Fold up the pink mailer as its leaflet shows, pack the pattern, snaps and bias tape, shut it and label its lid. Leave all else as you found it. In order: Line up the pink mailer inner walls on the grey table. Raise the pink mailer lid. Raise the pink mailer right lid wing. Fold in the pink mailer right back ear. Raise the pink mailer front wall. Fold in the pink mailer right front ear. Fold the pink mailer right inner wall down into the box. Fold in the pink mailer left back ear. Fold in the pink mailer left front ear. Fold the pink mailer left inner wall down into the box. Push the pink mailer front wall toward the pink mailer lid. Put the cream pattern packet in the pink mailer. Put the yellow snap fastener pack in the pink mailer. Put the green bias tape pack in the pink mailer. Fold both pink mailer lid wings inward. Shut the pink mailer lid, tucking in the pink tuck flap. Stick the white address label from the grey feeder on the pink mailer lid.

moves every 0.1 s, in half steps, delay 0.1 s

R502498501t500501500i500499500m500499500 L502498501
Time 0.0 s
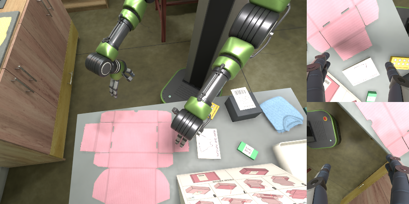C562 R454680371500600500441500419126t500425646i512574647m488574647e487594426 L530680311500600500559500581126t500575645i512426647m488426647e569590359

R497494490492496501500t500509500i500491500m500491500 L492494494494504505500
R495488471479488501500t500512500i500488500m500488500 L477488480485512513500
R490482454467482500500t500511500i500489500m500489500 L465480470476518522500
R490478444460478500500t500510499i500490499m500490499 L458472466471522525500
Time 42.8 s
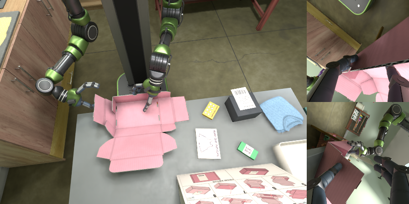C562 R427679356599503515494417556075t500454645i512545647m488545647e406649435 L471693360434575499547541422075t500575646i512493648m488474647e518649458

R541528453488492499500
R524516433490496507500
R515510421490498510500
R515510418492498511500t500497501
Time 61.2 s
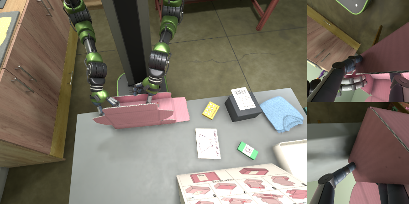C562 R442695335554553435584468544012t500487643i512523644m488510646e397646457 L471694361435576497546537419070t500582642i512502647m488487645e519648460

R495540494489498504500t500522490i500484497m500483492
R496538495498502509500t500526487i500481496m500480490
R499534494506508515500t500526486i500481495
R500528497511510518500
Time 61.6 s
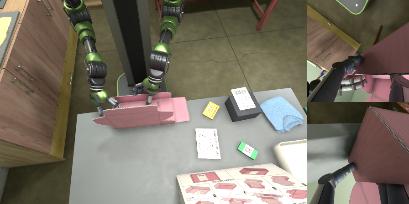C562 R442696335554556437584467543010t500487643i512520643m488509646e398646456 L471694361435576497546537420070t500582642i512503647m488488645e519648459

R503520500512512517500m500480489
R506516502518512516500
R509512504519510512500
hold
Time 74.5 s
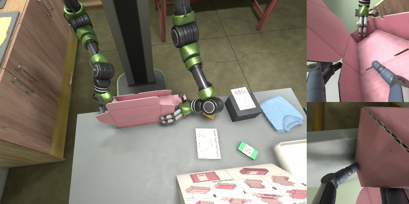C562 R443698335539571442592474530003t500495640i512516643m488515647e399648449 L503695334405522477498567574072t500542645i512451647m488455647e529640410

Lt500508500i500506499
Li500507500
Lt500509500
R499514504502496497500t500513493i500492497m500478490 Lt500510500i500508500
R501508506500488490500t500514493i500491497m500477490 Lt500511500
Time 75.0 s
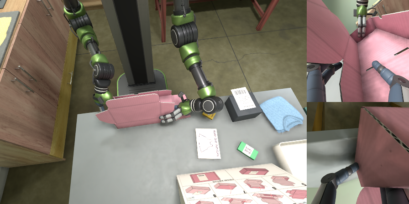C562 R443698335539571442592474530003t500495640i512516643m488515647e399648449 L502695335405522477499569573072t500543645i512451646m488455647e529641410

R502500507499480484500 Lt500511500i500508500
R504494508499474479500 Lt500512500i500509500
R504494505493474480500
R502502504483480482500m500481491 Lt500513500i500509500
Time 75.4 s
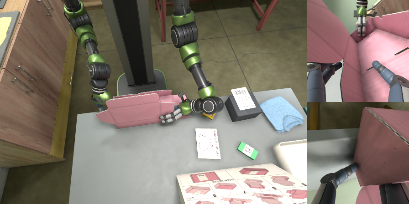C562 R443698335547569445588468536004t500493641i512516643m488513647e399647451 L502694334405521478499569573073t500544646i512452646m488455647e529641410

R502510501474486488500 Lt500513499i500509500
R502520501470492490500t500519490i500492498m500483491 Lt500513499
R500526500472492491500 Lt500514499
R501528498i500489498m500481490 Li500508500
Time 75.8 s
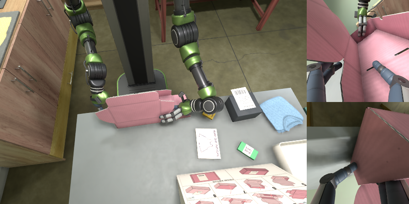C562 R443696335553563443584467543006t500491642i512518643m488511647e398646454 L503694335405521478498570572072t500544646i512454647m488455647e529641410

Lt500516499
R501530496485490493500
R500530497 Lt500517498
Lt500518498
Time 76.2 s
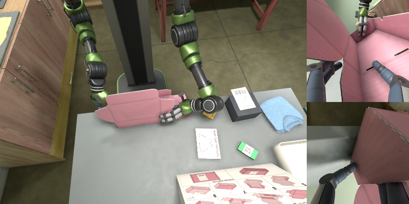C562 R444696335555559441583467545007t500491642i512519643m488511647e398646455 L503693335405521478499570571071t500543646i512456647m488455647e529641410

L497518498i500506499
R499530494 L498518496t500519498i500505499
R500530487486492495500 L499518492494498498500t500519498
R500530480486490495500 L500518487494496498500t500520498i500504500
R502530471486488495500 L501518483494494498500t500520498
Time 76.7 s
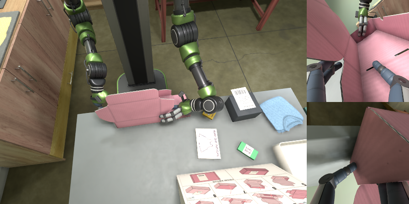C562 R444696335555559441583467545007t500490642i512519643m488510647e398646455 L502693335405521478499570571071t500544645i512456646m488455647e529641410

R502530464486488495500 L501518478i500503500
R502530464488488496500 L503520477493494500500t500519498i500502500
R501532468 L503518477
Lt500514498i500501500
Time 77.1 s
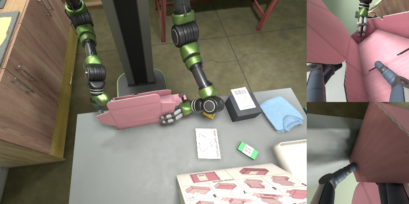C562 R445696332557559443582467548008t500490642i512519643m488510647e400647452 L503693333405521476497569572077t500550645i512457646m488455647e529640408

R498530483486492495500 L501520483490496497500i500499500
Lt500511499
Lt500510499i500497500
Lt500509499i500497500
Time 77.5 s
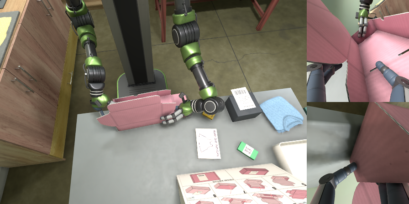C562 R445696331558559444581467548007t500490642i512519643m488511647e401647450 L503693332405520475495569573078t500552645i512458646m488455647e530639407

Lt500508499
R497532490484494495500t500517493i500490499m500483492 L498520489t500508500
R498534496479492494500t500515494i500491499m500485493 L498518493t500507500
R497538500475492493500t500514495i500492499m500486493 L498518496t500507500
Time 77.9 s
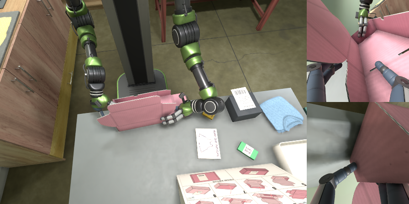C562 R445696330558559443581468549008t500490642i512520643m488511647e401648450 L503693332405520475495569573077t500549645i512455646m488455647e530639407

R498542506473492492500t500513495i500492499m500487494 L496516499
R497544508475492493500i500492499m500488494 Lt500507500
R497548508479494494500t500514495i500492500
Rm500490495
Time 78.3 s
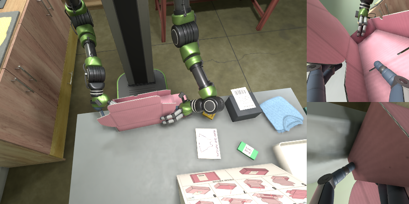C562 R446695331561553441579470554012t500485643i512521644m488508646e400647453 L503694333405521475496570572075t500547646i512455646m488455647e529640409

R490550503i500493499m500492496
Lt500507500
hold
R489550502488500499500t500517494i500494499m500493496 Lt500508500
R489544502494502501500t500516495i500495500m500494497
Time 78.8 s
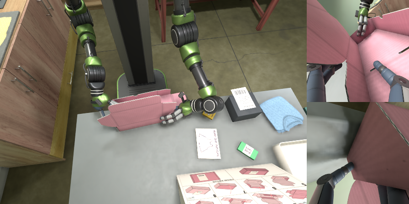C562 R446695331562552441578470555014t500484644i512521644m488507645e400647454 L503694333406521475496570571074t500546646i512455646m488455647e529641410

R490538500500502503500t500514496i500496501m500495498 L498512496493498500500
R490532500504502505500m500496498 L498512496491498498500
R494524501506500505500t500512497i500496500 L500514497t500509499
R497514500506498505500t500510497m500494497 L500514497491498498500
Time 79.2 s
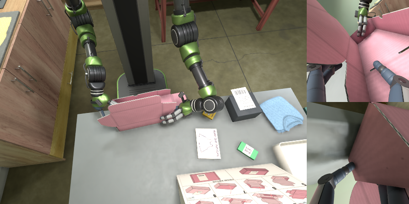C562 R446696331559557442580469551013t500486644i512523645m488510646e400647452 L503694333406521474496571570074t500546646i512455646m488455647e529641411

R500506500509498504500 L500514497491498498500
R501500498512500504500i500496500
R503494500514500505500t500508497 Lt500510499
Ri500499500
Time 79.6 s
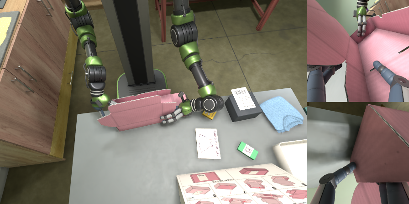C562 R445696331556563446582469549011t500488644i512521645m488512646e400648451 L503694333406521474497572570073t500545646i512455646m488455647e529642412

Ri500498500m500491497
Lt500511499
hold
L500514497
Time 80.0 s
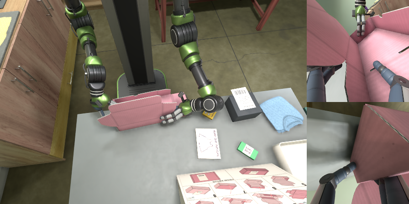C562 R445695331555566448582469547010t500488644i512518645m488512647e401648449 L503694333406521474497572570074t500546646i512455646m488455647e528642412

hold
R501500498501500498500
hold
Lt500512498
hold
R503502500
R502508501498500499500 Lt500512499
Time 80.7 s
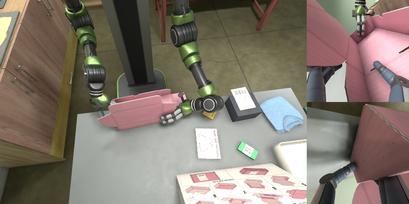C562 R445695331555566449582468547010t500488644i512518645m488512647e401648449 L503694333406521474497572570074t500546645i512455646m488455647e528641412

R502514501497500498500
R500518500
R502522501496498499500
R502526501496498499500
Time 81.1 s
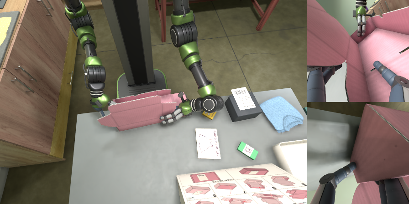C562 R445696331556564448582468548009t500489644i512518645m488512647e401648450 L503694333406521474497572569074t500546645i512455646m488455647e528641412

R500530503
R500536503497498498500 L501516498493500500500
R500538503
hold
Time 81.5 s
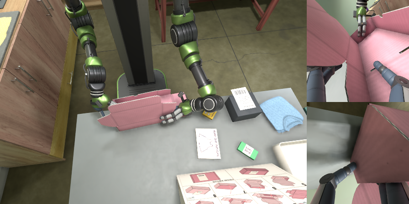C562 R445697331556563446582469548010t500489643i512522645m488512647e400647450 L503694333406521473497572569074t500546645i512455646m488455647e528641412

hold
hold
Lt500513500
hold
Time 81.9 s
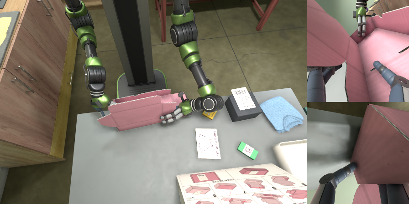C562 R445697331556563447582468548011t500489643i512524645m488512647e401648449 L503694333406521473497572569074t500546645i512455646m488455647e528641412

R500538503t500505499i500496500m500494498
R500540503t500502500i500499500m500498500
R500542503t500499500i500501500m500501500
R500544503491498498500t500498500i500501500m500502500 Lt500514498
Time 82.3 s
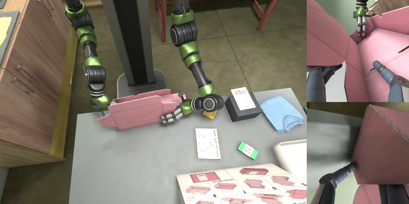C562 R445697331556564447582468548013t500489643i512525646m488512647e401648449 L503694333406521473497573569074t500545646i512454646m488455647e528641412

R499544502t500498500i500499500m500503500 Lt500515498
R497546500m500503500
R497546500
Rt500502499i500493500 Lt500515498i500500501
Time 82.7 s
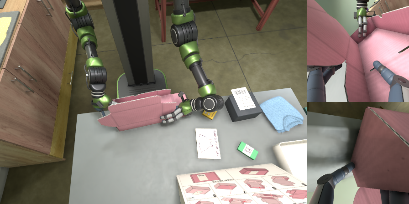C562 R446698331556564447582467547022t500484644i512532646m488514647e401648449 L503694333406521473496573569074t500546646i512454646m488455647e528641412

Ri500492500
Ri500491500
R493542500487496497500t500501500i500497500m500496498 Lt500516498i500501500
Rt500507499i500493500m500491497
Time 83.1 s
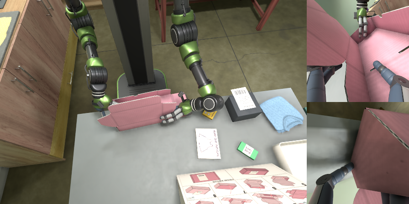C562 R446699331555565448582468547024t500483644i512533646m488515647e401648448 L503694333406521473496573569074t500546646i512454647m488455647e528641412

Rt500513495i500488498m500487495 Lt500516497
Rt500516494i500485498m500488495
R493538500t500514495i500487499m500492497
R493532500491498498500t500511496i500491500m500495498
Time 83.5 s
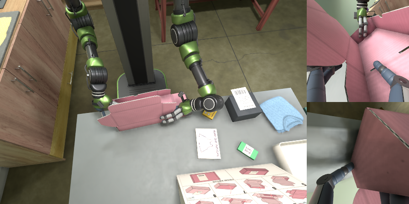C562 R446698331555565448582468547018t500484644i512531645m488508644e401648449 L503694333406521473496573569074t500546645i512455647m488455647e528641412

R493524500493500500500t500508497i500495500m500497499
R493516500496500499500t500505499i500498501m500499500
R496506499496498499500t500502500i500500501m500500499
R497498498497498500500t500501500i500501501m500501500
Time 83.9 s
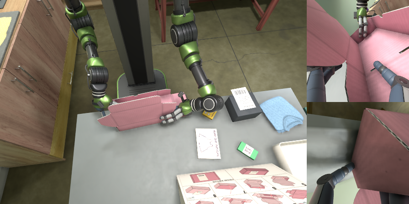C562 R446698331553567448583469545017t500485644i512529645m488510645e401648448 L503694333406521473496572569075t500546645i512455647m488455647e528642412

R498490499497500500500t500499500i500501500m500501500
R500484497499500502500t500498500i500501500m500501500
R500482497500500500500t500498501
R501488498502500501500t500499501 Lt500516499
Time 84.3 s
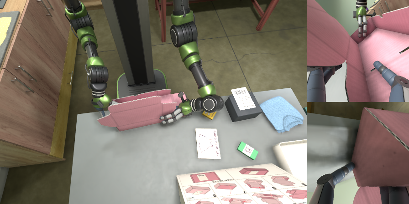C562 R446697331552567448584470545020t500484644i512531646m488512646e400648448 L503694333406521473497572569075t500547645i512455647m488455647e528642412

Rt500495501i500489501m500510501
Rt500496501m500511501
Rm500508501
Ri500496500m500502500
